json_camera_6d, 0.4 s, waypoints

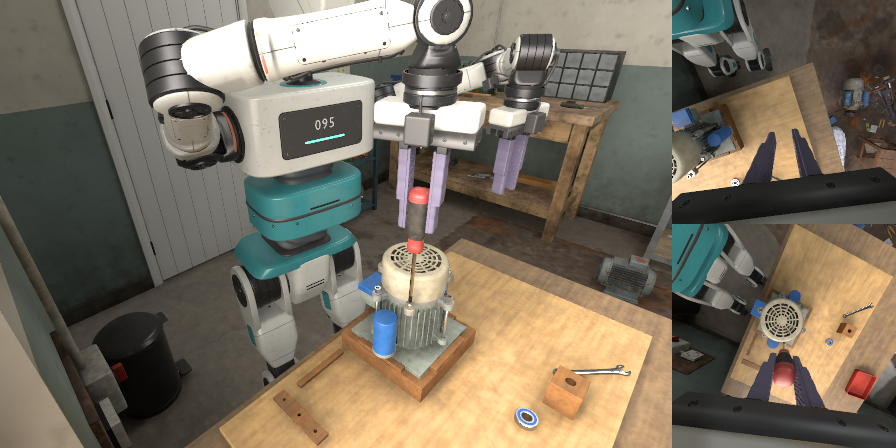R 119 -6 541, 2 87 49, 88 22 -43, 29. L 360 -83 799, 2 87 49, 83 -29 48, 30. Base. Camera 597, -2 -87 -49
{"right": {"position": [0.119, -0.006, 0.541], "rotation": [0.477, -0.442, 0.760, 0.878, 0.216, -0.426], "gripper": 0.029}, "left": {"position": [0.360, -0.083, 0.799], "rotation": [-0.563, -0.394, 0.726, 0.826, -0.294, 0.481], "gripper": 0.030}, "base": [0.000, 0.000, 0.000]}

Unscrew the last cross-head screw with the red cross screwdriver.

{"right": {"position": [0.121, -0.006, 0.540], "rotation": [0.974, -0.132, 0.185, 0.226, 0.473, -0.852], "gripper": 0.000}, "left": {"position": [0.359, -0.083, 0.799], "rotation": [-0.560, -0.393, 0.729, 0.828, -0.289, 0.480], "gripper": 0.030}, "base": [0.000, 0.000, 0.000]}
